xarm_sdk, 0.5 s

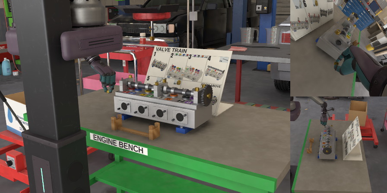R 391 218 109, 0 0 -100, 7 -100 0, 2, tips 15 34 124, 16 58 125, 7 44 64, -10 41 57, -22 41 52. Base. Camera -735 -825 499, 77 57 -27, 59 -81 -3
arm.set_servo_cartesian([390.7, 217.7, 109.4, 180.0, 0.1, 4.0])
arm.set_gripper_position(21)
arm.move_thumb(15.0, 33.6, 124.0)
arm.move_index(15.8, 57.8, 125.4)
arm.move_middle(6.9, 44.2, 63.8)
arm.move_ring(-10.1, 40.8, 57.2)
arm.move_little(-21.5, 40.9, 51.8)
base.move(0.0, 0.0, 0.0)

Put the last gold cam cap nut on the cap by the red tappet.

arm.set_servo_cartesian([392.0, 213.4, 134.1, 180.0, 0.0, 42.0])
arm.set_gripper_position(0)
arm.move_thumb(15.9, 43.6, 121.2)
arm.move_index(17.6, 48.5, 122.0)
arm.move_middle(6.9, 45.2, 63.0)
arm.move_ring(-9.9, 43.4, 55.5)
arm.move_little(-21.5, 41.9, 50.9)
base.move(0.0, -0.1, 0.0)
